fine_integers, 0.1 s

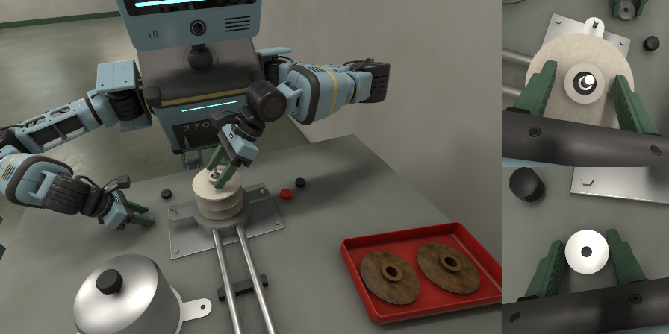R 392 -242 17, -20 54 -82, 94 35 0, 43. L 453 -35 166, 6 -64 -77, -100 -10 0, 58. Base. Camera 908 -59 571, -73 18 -65, 28 96 -5
39227,-24245,1740,-14751,-21384,-4698,4342,45251,-3487,16600,19197,-17375,6915,5785,0,0,0

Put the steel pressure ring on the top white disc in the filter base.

39222,-24246,1839,-14749,-21387,-4694,500,45216,-3450,16654,19193,-17376,6916,5785,-10,10,2
